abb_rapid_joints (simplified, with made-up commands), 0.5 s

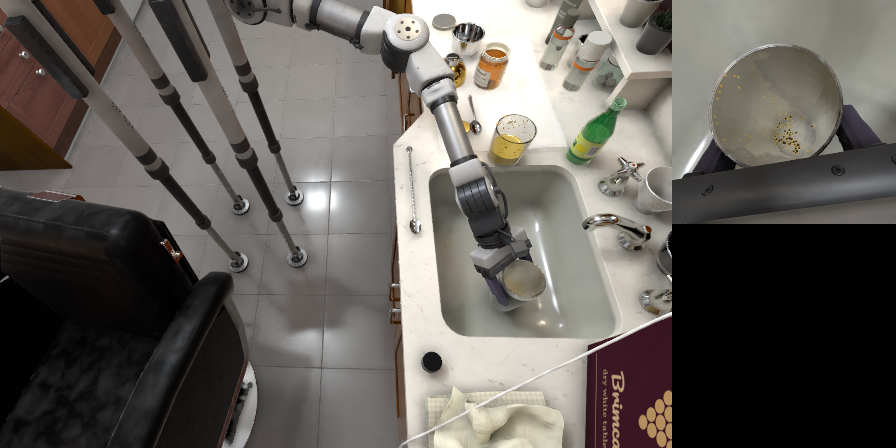R joints 22 81 105 58 121 31 -42, 722 -644 791, 37 -64 -67, -87 -50 0, 76. Torso joints 633. Camera 390 -857 1565, -4 48 -88, 99 -10 -9
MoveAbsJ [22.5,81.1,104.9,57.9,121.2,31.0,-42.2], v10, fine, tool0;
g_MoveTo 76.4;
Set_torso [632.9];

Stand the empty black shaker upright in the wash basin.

MoveAbsJ [22.4,80.9,105.0,58.0,121.5,30.9,-42.5], v10, fine, tool0;
g_MoveTo 110.0;
